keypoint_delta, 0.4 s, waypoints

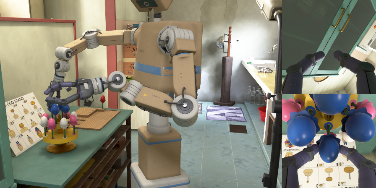R -513 433 1591, -31 95 -1, -24 -8 -97, 34, tips 0 -26 146, 0 25 147. L -311 224 946, -94 14 -32, 34 52 -78, 16, tips 0 16 146, 0 -16 147. Base. Camera 691, 0 23 97, 100 1 0

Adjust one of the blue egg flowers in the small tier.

R500500493497497491504502520t500506498i500490497 L500500500t500500500i500500500 B500500500
